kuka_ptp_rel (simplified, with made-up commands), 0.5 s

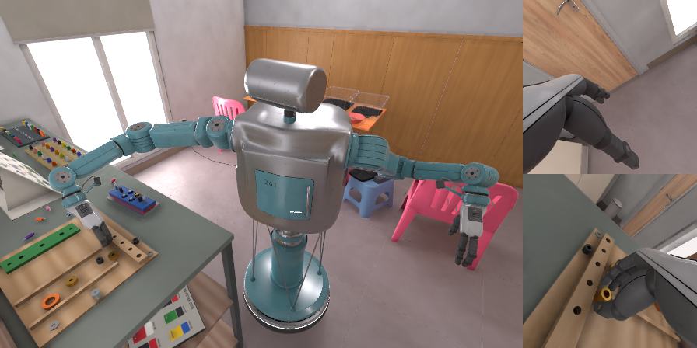R joints 67 81 -61 68 125 -78 -87, 451 -525 36, 1 1 -100, 40 92 1, 30, tips 15 25 125, 24 69 126, 6 69 126. L joints -42 18 88 124 90 -87 -37, 145 540 50, 0 0 -100, -100 0 0, 96, tips 15 12 123, 21 -106 124, 4 -106 125. Torso joints 218. Base. Camera 832 165 676, -78 -28 -56, -33 94 -1

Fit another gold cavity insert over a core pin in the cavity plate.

R: PTP_REL {A1 0.00, A2 -0.03, A3 0.00, A4 -0.05, A5 -0.01, A6 -0.02, A7 -0.01}
R: GRIP(0.6)
R: SET_thumb({thumb_x 0.2, thumb_y 5.5, thumb_z 0.1})
R: SET_index({index_x -0.3, index_y -7.5, index_z 0.1})
R: SET_middle({middle_x 0.0, middle_y -7.8, middle_z 0.1})
